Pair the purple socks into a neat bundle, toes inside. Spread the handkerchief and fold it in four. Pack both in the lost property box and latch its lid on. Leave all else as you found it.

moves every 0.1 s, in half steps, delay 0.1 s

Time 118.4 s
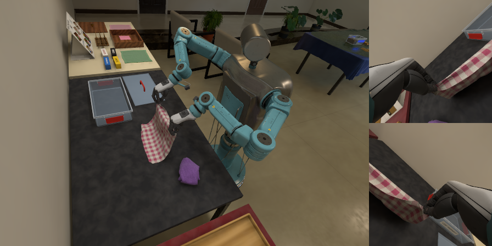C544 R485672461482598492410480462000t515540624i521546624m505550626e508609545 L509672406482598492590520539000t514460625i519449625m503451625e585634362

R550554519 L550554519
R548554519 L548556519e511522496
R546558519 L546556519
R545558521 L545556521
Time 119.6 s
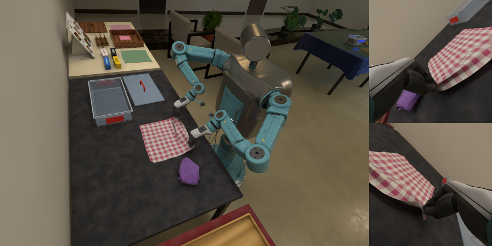C544 R510704472482598492410480462000t515540624i521546624m505550626e504630539 L533704417482598492590520539000t514460625i519449625m503451625e591653362

R519530507 L519530507
R511522506 L513522506
R506510503 L506510503
hold
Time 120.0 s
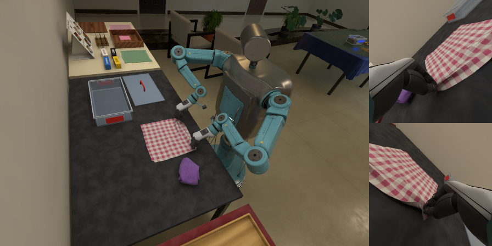C544 R513709473482598492410480461000t515540624i521546624m505550626e504634538 L537709418482598492590520539000t514460625i519449625m503451625e592657363

L500500500
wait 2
Rt503523490i498488494m500493496 Lt504475489i501514493m501507496
Rt502508496i500502500m499503499 L500500500500498500500t503490495i502502498m501496499
Rt501491500i501517502m499514500 L500498500t501509499i501487500m501483501
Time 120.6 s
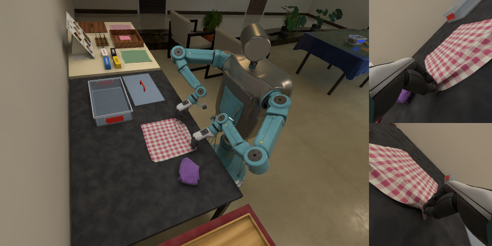C544 R513709473482598492410480461000t515541624i522547625m505551625e504634538 L537709418482598492590520539000t516459625i522448625m504450625e592657363

R498498500t500484500i501521501m500519500 Lt499516500i499483500m501484500
Rt501482501i500515500m500517500 L500498500t500519501i499482500m500484500
R500496500t500490501i499510500m500508500 L500496500t500511501i500491500m500492500
R500492500t500496500 L500490500t500504500
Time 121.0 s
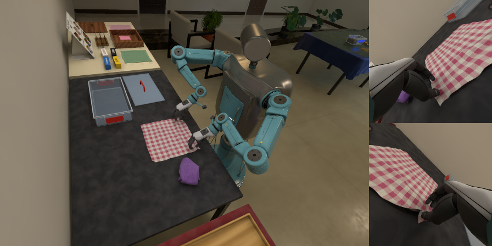C544 R513708473482598492410480461028t515525624i522566625m504570625e504633538 L537708418482598492590520540030t515476625i521430625m504432625e592657363

R500484500 L500484500500502500500i500501500
R502472500 L500472500t500499500
R500458502e501468510 L498460498e493474495
R490444502500500498500e503452521 L493446491500500498500e493462491
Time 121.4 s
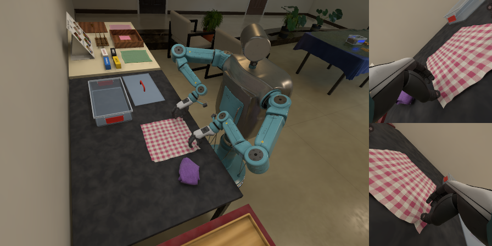C544 R513702473482598492410480461030t515524624i521569626m504570625e504629539 L536702418482598492590520539030t515476625i521431625m504431625e591653362

R479436503503500494500e507444535 L488436482501500494500e500454486
R461434506503500490500e512440552 L478432469503500490500e513446480
R444436510506500487500 L468434455506500487500
R430438512506500485500 L458438441506500485500
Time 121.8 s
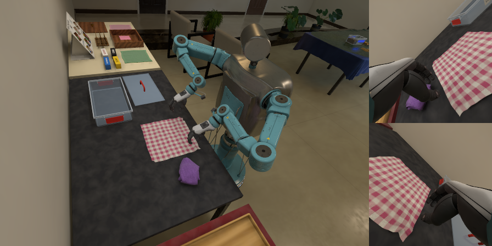C544 R503687475490599496409489461030t515524624i521569626m504569625e506617549 L531687410490599495591511539030t515476625i521431625m504431625e593643358

R423442513507500483500 L455442437509500483500
R431450512506500485500 L462450444508500485500
R446460508504500488500 L470462457506500489500
R471476504 L483480475
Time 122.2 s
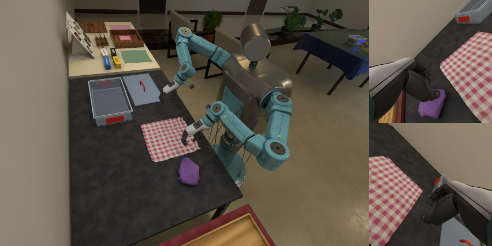C544 R492678477499600499408499461030t515524624i521569626m504569625e510611558 L525678400499600500592501540030t515476625i521431625m504430625e597635355

R490492502500500498500 L493492491500500498500
hold
hold
hold
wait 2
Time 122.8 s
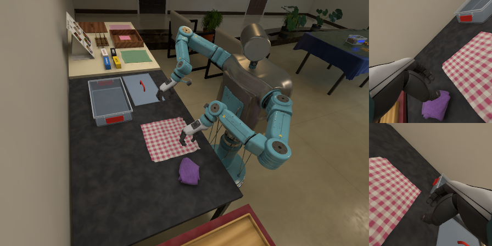C544 R490677477500600499408500461030t515524624i521569626m504569625e511611559 L524677399500600500592500540030t515476625i521431625m504430625e597634355

R502502500 L502502502
hold
L500502500
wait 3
R498522490t500501500m500499500e494498483 L491520507m500501500
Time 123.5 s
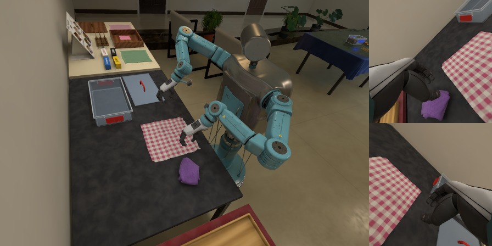C544 R491677477500600499408500461030t515524624i521569626m504569625e510611559 L524677399500600500592500539030t515476625i521431625m504430625e597635355

R495544479502500500500e487512468 L480544515e487510504
R494566469e480530457 L469566522e467528519
R493578465e479540450 L464576525500498500500e460540524
R493586467e480548446 L466586525
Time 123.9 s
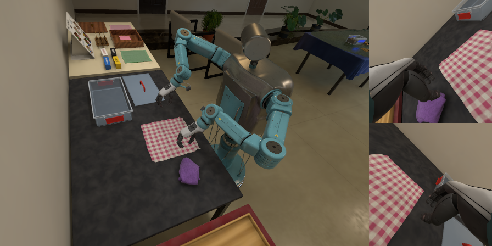C544 R490688472500600500408500461029t515525624i521569626m504569625e507616550 L519688403500600500592500540029t515476625i521431625m504431625e591640359

R494582469e485548453 L469584522
R497576477e489546462 L477578519
R498564486 L486564512
R499552492 L495552505
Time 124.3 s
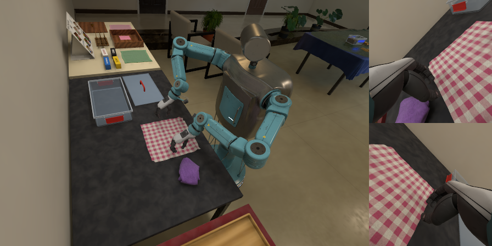C544 R489704467500600500408500461029t515525624i521569626m504569625e504625542 L514705407501600500592499540029t515476625i521431625m504431625e586649364

R499538496 L498538502
R500524500 L500526500
R502514502 L500516500
R500508502 L500508500
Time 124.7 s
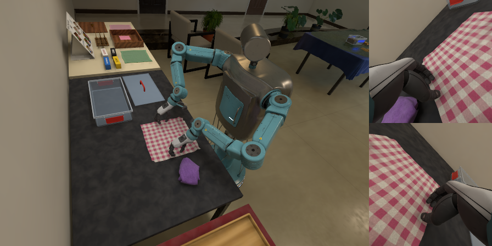C544 R488711466500600500408500461029t515525624i521569626m504569625e504629541 L513712407500600500592500540029t515476625i521431625m504432625e586652365

Lm500499500
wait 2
Rt500504500i500494500m500495500 Lt501494500i500504500m500504500
R500506502
Ri500494500m500495500 L500506500i500504500m500505500
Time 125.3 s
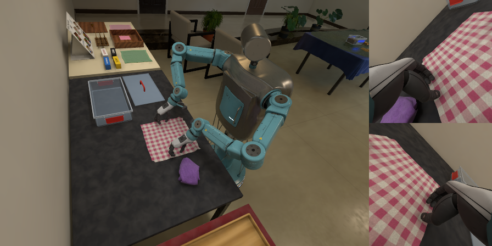C544 R488711466500600500408499461023t515527624i521565626m504565625e504629541 L513712407500600500592500540025t515474625i521434625m504434625e586652365

Rt500504500i500494500m500495500 Lt501494499i500504500m500505500
Ri500494500m500495500 Li500504500m500505500
Rt500504500i500494500m500495500 Lt500495500i500504500m500505500
Rt500504500i500494500m500495500 Li500504500m500504500
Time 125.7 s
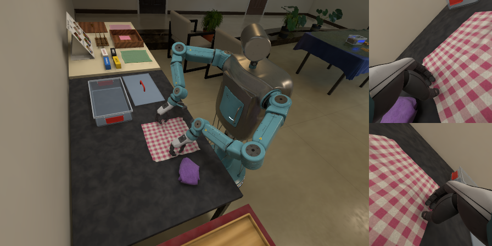C544 R488711466500600500408499461014t515530624i521559626m504560625e504629541 L513712407500600500592500540015t515469624i521438625m504439625e586652365

Rt500504500i500494500m500495500 Lt500497500i500504500m500504500
Rt500504500i500493499m500495500 Lt500495500i500504500m500505500
Rt500504500i500493499m500495500 Lt500495500i500504500
Rt500504500i500494499m500495500 Lt500495500i500504500m500505500
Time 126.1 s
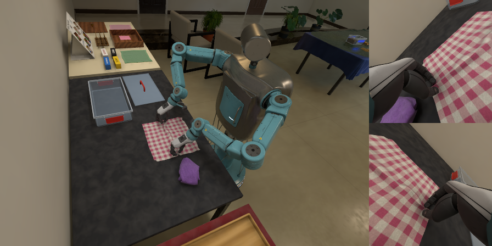C544 R489711466500600500408500461002t515535624i521551626m504553625e504629541 L513712408500600500592500540006t515465625i521443625m504445625e586652365

Rt500504500m500495500 L500508498t500494500i500505500m500505500
Rt500505500m500495500 Lt500494499i500505500m500505500
Rt500507498i499495498m500498499 Lt500493499i500505500m500505500
Rt501517494i498487495m500495497 Lt500492499i500505499m500504500
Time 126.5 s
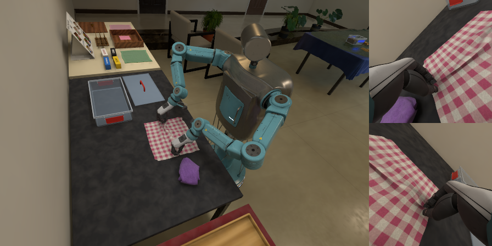C544 R489711466500600500408500461000t515536625i522550626m504549626e504629541 L513712408500600500592500540000t515462625i521447626m504450625e586652365

Rt503526489i497481491m501492495 L500506498t500494500i500505499m500501500
Rt503527488i498480490m501492495 Lt501486496i499508497m500504498
Lt502476491i498515494m501508496
Lt503469486i497520491m501511494
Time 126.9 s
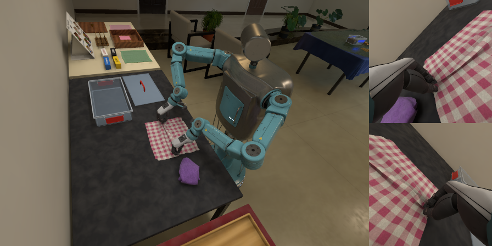C544 R489711466500600500408500461000t515538624i521549625m504547624e504629541 L513711408500600500592500540000t515461626i521448626m504451626e586652365

Li498520491
L500508498
hold
hold
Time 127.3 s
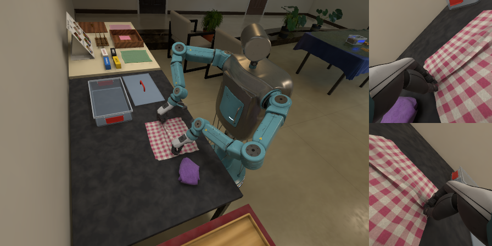C544 R489712466500600500408500461000t515538624i521549625m504547624e504629541 L513712407500600500592500540000t515461626i521449626m506451626e586652365

R498492500 L500494498
R498476500 L500478498
R498458500 L500458500t503470486
R500448500 L500448500
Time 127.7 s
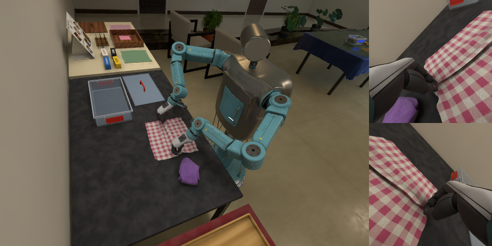C544 R488708466500600500408500461000t515538624i521549625m504547624e504627542 L513709407500600500592500540000t515461626i521449626m506451626e586650364

R493446495 L493446495
R483448491e504462501 L483448489
R474450486 L474452484
R467454479 L466456481
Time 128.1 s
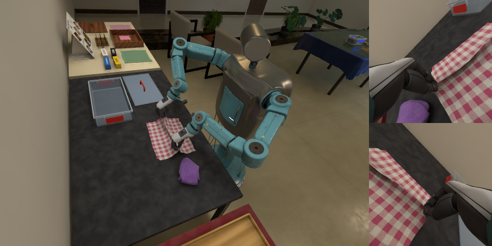C544 R486697465500600500408500461000t515538624i521549625m504547624e505620542 L510697406500600500592500540000t515461626i521449626m506451626e585645363

R459460476 L459458478e485468504
R455462473 L457460477e483472508
R455460473 L455460475e482478510
R455460473 L455462475
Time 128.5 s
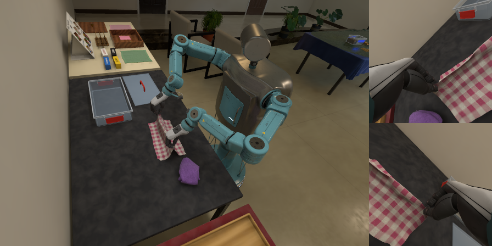C544 R477688459500600500408500461000t515538624i521549625m504547624e505616538 L502688401500600500592500540000t515461626i521449626m506451626e581639365

R455462473 L455462475
R453462473 L457462475
R455464475 L457462475
R459466476 L459464478
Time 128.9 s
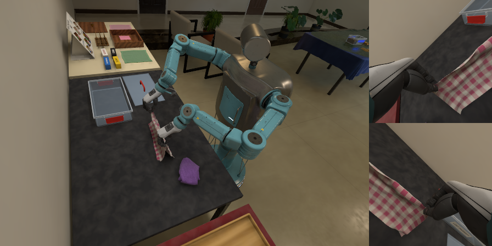C544 R468680454500600500408500461000t515538624i521549625m504547624e506615533 L493680396500600500592499540000t515461626i521449626m506451626e577635368

R464470481 L466472481
R474478484 L474478484498502500500
R485488492 L485488492
Re503490492
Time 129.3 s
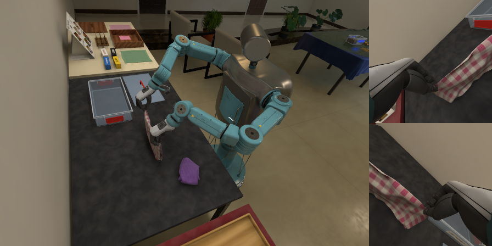C544 R461674449500600500408500461000t515538624i521549625m504547624e506614529 L486675392501600500592499539000t515461626i521449626m506451626e574633370

hold
R500498500
R500502500502500500500
L500500500
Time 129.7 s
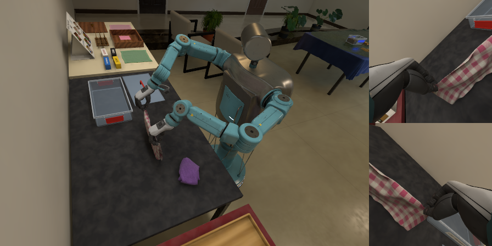C544 R461674449500600500408500461000t515538624i521549625m504547624e506613528 L486674392501600500592500539000t515461626i521449626m506451626e574633371

hold
hold
hold
hold
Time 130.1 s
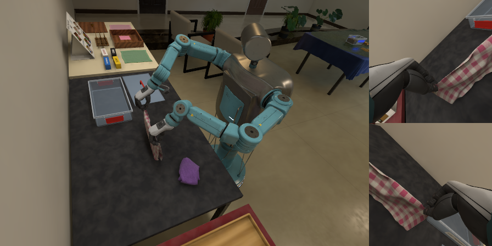C544 R461674449500600501408500461000t515538624i521549625m504547624e506613528 L486674392501600500592500539000t515461626i521449626m506451626e575633370

R500498500 L500498498
hold
hold
hold
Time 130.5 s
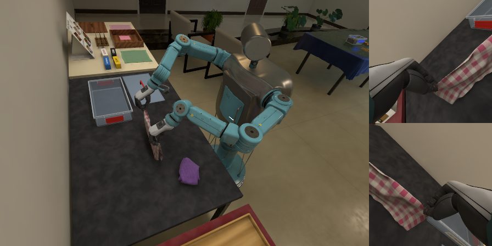C544 R461674449500600501408500461000t515538624i521549625m504547624e506613528 L486674392501600500592500539000t515461626i521449626m506451626e575633370

hold
hold
hold
R509506505497500508500 L509506505497500508500
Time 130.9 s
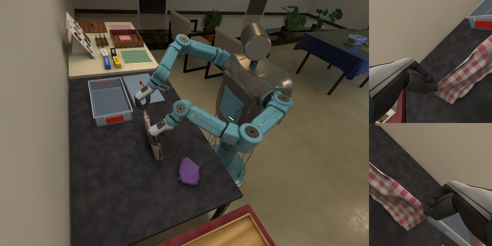C544 R461674449500600501408500461000t515538624i521549625m504547624e506613528 L486674392501600500592500539000t515461626i521449626m506451626e575633370

R523514511494500515500 L521512511494500515500
R534518515491500521500 L534518517493500521500
R542522516489500523500 L541520520492500525500
R550524519489500521500 L549524521493500523500e537520471
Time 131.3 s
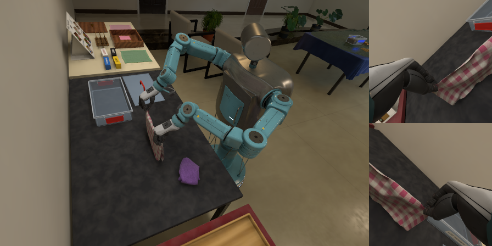C544 R467677452486599495409485461000t515538624i521549625m504547624e506613535 L492677395486599494591515539000t515461626i521449626m506451626e581637365

R555524522491500517500 L553524524493500519500
R557522525494500515500e499510522 L557522525494500515500
R561520525494500511500e499508518 L561520525494500511500
R563520525497500508500e498514514 L563522525497500508500
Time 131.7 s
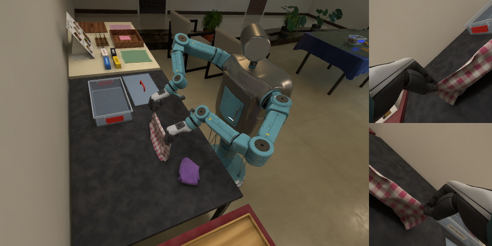C544 R479682457475596489412472462000t515538624i521549625m504547624e505616540 L503682400474596489588528538000t515461626i521449626m506451626e588641360

R563524527497500506500e499514508 L563524527497500506500
R561528525497500506500 L561528527497500504500
R559532525499500506500 L557532525497498506500
R553540522499500504500 L553540522
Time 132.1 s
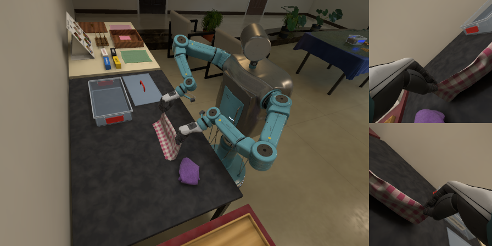C544 R493688463470594487413467463000t515538624i521549625m504547624e505620542 L517689406469594487586533538000t515461626i521449626m506451626e592646359

R548544519497500504500 L548544519497500504500
R546546519497500506500e495536481 L546546519497500504500e512530502
R542546518 L542546518497500506500e510530503
R538546516499500504500 L538546516e509530505
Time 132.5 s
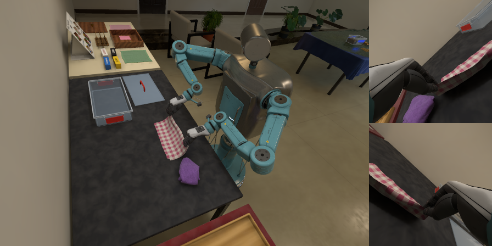C544 R501697467467593485414464463000t515538624i521549625m504547624e504628539 L526697409466593486585537537000t515461626i521449626m506451626e595653360

R534544513499500504500 L534544515499500504500e509532505
R530540513 L530540513
R527534512500500502500 L527536512
R519528509 L519528509498500500500
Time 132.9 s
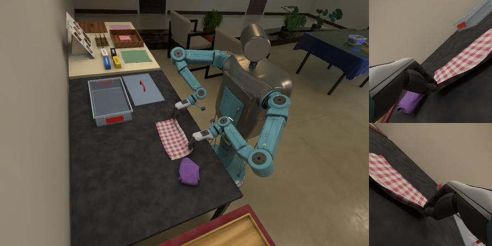C544 R508705470465592485415462464000t515538624i521549625m504547624e504636535 L532705412464592485584538537000t515461626i521449626m506451626e597659361

R513520506e504528499 L513520506
R508512503e504520503 L506510503
hold
hold
